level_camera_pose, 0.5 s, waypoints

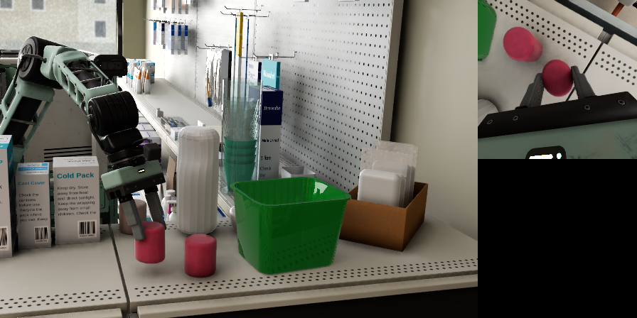R -149 391 1064, 34 92 -21, -54 1 -84, 47. Camera 477, 1 23 97, 100 -4 0
R463598516534592479446501416047

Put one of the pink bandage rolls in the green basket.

R478572523557581485471502404046
